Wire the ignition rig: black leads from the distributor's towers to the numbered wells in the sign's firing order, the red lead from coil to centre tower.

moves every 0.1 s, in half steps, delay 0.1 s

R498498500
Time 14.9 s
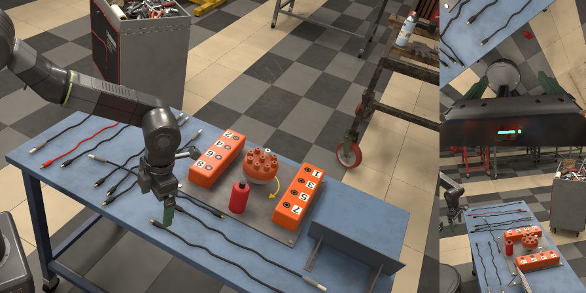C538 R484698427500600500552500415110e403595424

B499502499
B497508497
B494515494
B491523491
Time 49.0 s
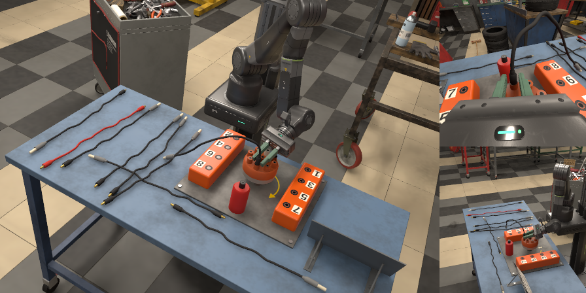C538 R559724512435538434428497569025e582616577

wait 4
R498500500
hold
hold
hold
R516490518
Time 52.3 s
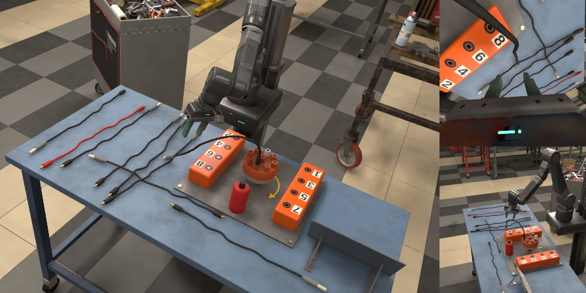C538 R501722534474596507418482446046e545603592

R447562515512474480500
R465554512506484487500
R481542510503490494500
R493522507
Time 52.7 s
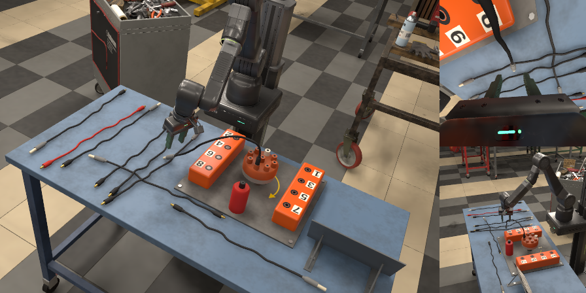C538 R489735537487598513428500431046e534611582

R499506504
hold
hold
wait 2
R502498500
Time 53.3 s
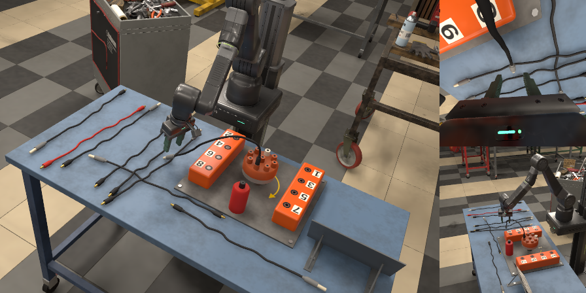C538 R488738538488598513430501429046e532613581

hold
hold
hold
R499520504498500498491
R497542506496500497482
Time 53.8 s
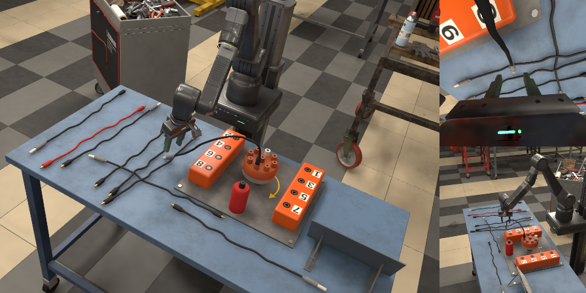C538 R488738537488598513430501429046e532613580

R495550507496500497500
R497548506
R497538506
R499526504
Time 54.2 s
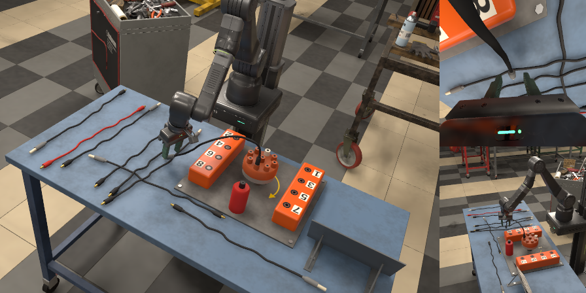C538 R487748538490599511430501429046e529617576

R498512502
R500504502500500500472
hold
hold
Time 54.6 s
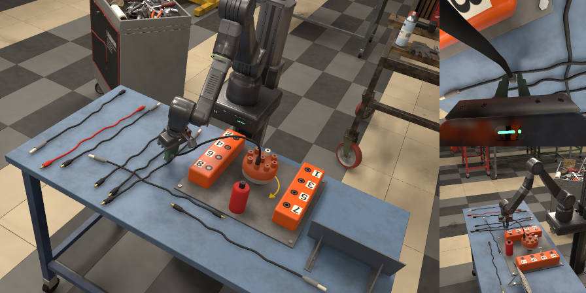C538 R487752539490599511430501429015e528620574

hold
hold
hold
R500472502
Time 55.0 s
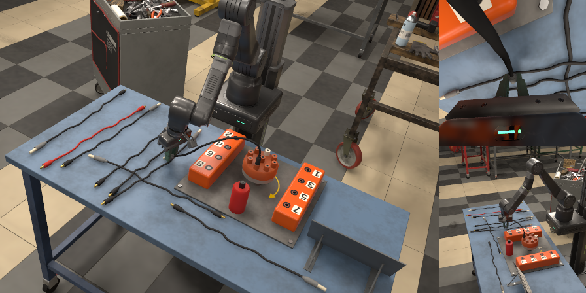C538 R487752539490599511430501429015e528620574

R502442502498500498500
R508412501495500495500
R518396502490498487500
R541398505481496474500
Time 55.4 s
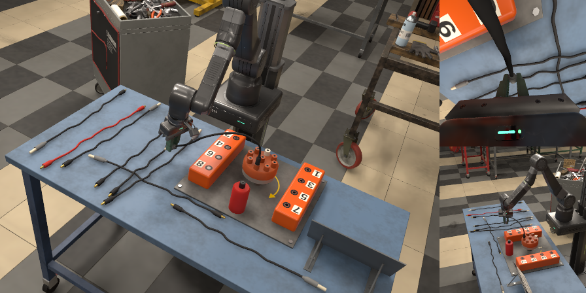C538 R488738538493599508430501429015e530613581

R561410507471494461500
R577428503464492454500
R590446497460488451500
R602472491460486451500
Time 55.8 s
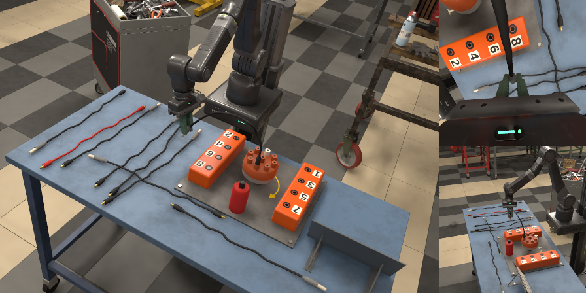C538 R502720539521597486434503425015e534602599

R607494487462486454500
R596522478467488464500
R579542474475494475500
R556550479486498486500
